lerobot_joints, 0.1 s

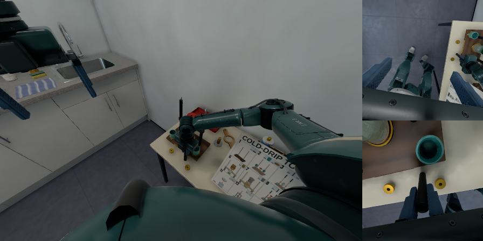R joints 66 38 -97 98 67 -71 124, 420 -155 93, 0 0 -100, -86 -52 0, 17. L joints 122 40 -90 104 -61 103 -93, 388 152 514, 0 0 -100, 33 -94 0, 110. Torso joints 475. Base. Head -18 45. Camera 106 -26 665, 67 -22 -71, -32 -95 0
{"right_j1.pos": 66.1, "right_j2.pos": 37.8, "right_j3.pos": -97.4, "right_j4.pos": 97.6, "right_j5.pos": 67.4, "right_j6.pos": -71.4, "right_j7.pos": 123.7, "right_grip.pos": 15, "left_j1.pos": 121.9, "left_j2.pos": 40.2, "left_j3.pos": -89.7, "left_j4.pos": 104.3, "left_j5.pos": -60.8, "left_j6.pos": 103.4, "left_j7.pos": -92.8, "left_grip.pos": 100, "t1.pos": 474.9, "forward.pos": 0.0, "left.pos": 0.0, "turn_left.pos": 0.0, "pan.pos": -18.4, "tilt.pos": 44.9}

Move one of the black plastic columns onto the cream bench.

{"right_j1.pos": 66.1, "right_j2.pos": 37.7, "right_j3.pos": -97.4, "right_j4.pos": 97.6, "right_j5.pos": 67.3, "right_j6.pos": -71.3, "right_j7.pos": 123.7, "right_grip.pos": 29, "left_j1.pos": 121.8, "left_j2.pos": 40.2, "left_j3.pos": -89.7, "left_j4.pos": 104.2, "left_j5.pos": -60.8, "left_j6.pos": 103.4, "left_j7.pos": -92.9, "left_grip.pos": 100, "t1.pos": 474.7, "forward.pos": 0.1, "left.pos": 0.2, "turn_left.pos": 0.0, "pan.pos": -18.5, "tilt.pos": 44.9}
